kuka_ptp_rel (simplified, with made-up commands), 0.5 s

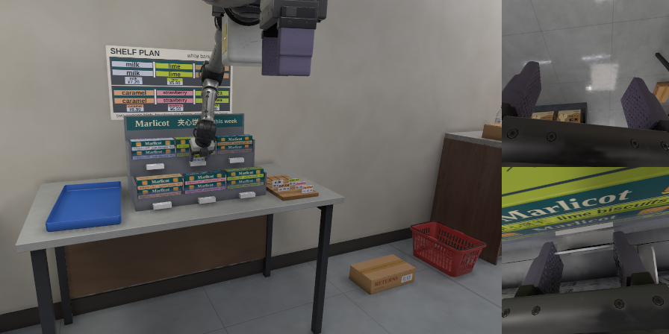R joints 23 64 -101 115 2 -89 -17, 172 -429 183, 19 -62 -76, -96 -29 0, 59. L joints 91 33 91 124 90 88 23, 48 622 545, 0 0 -100, 0 -100 0, 94. Torso joints 644. Base. Camera 152 1077 529, -14 -96 -25, -99 13 3

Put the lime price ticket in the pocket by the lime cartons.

R: PTP_REL {A1 -0.06, A2 -0.11, A3 -0.01, A4 -0.18, A5 -0.09, A6 0.02, A7 0.08}
R: GRIP(76.2)
